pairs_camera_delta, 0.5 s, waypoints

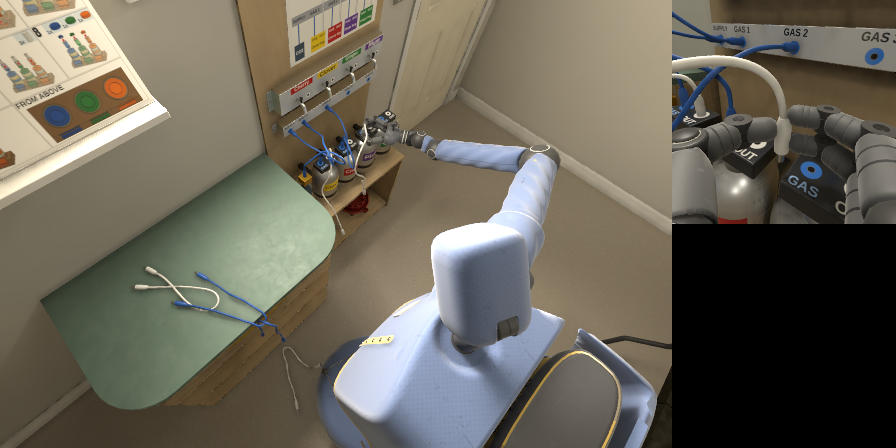R 117 -432 1521, -97 -22 14, 26 -86 44, 8, tips 0 -17 158, 15 12 160, -15 15 160. Base. Camera 1950, 5 -48 -88

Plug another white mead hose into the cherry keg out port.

position x=-46 y=+11 z=-8 rotation rx=-1.0 ry=+2.3 rz=-3.0 grip=-8 thumb thumb_x=+0 thumb_y=+16 thumb_z=-9 index index_x=+0 index_y=-12 index_z=-8 middle middle_x=+0 middle_y=-15 middle_z=-8 | base forward=+0 left=+0 turn_left=+0.0
